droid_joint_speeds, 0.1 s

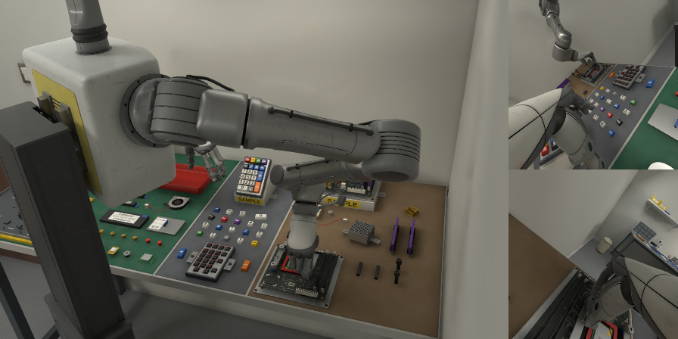R joints 60 52 -103 121 84 -83 -128, 350 -276 36, -1 -2 -100, -85 -52 2, 0, tips 18 37 122, 20 61 123, 7 47 72, -11 45 63. L joints 27 72 -65 139 58 -42 -11, 379 193 133, 0 0 -100, -14 99 -1, 104, tips 9 10 133, 25 -112 135, 7 -113 135, -11 -113 131. Torso joints 907. Base. Camera -307 -903 880, 54 67 -51, 75 -66 -7

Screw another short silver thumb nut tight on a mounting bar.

[-0.33, 0.41, 0.51, -0.21, 0.68, 0.73, 0.98, 1.00, 0.000, 0.000, 0.000, 0.000, 0.000, 0.000, 0.000, 0.000, -0.009, 0.000, 0.000, 0.000, 0.00, 0.00, 0.00, 0.00, 0.00, 0.00, 0.00, 0.00, 0.000, 0.000, 0.000, 0.000, 0.000, 0.000, 0.000, 0.000, 0.000, 0.000, 0.000, 0.000, 0.000, 0.000, 0.000, 0.00]
